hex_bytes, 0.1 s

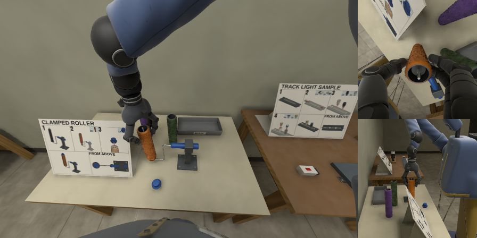R -150 406 325, 0 100 0, 55 0 84, 51, tips 0 -37 176, 15 36 178, -15 37 178. Camera 1387, 0 69 72, 100 0 0

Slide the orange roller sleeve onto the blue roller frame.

8028017E48008008009928007B8800800848801800849800
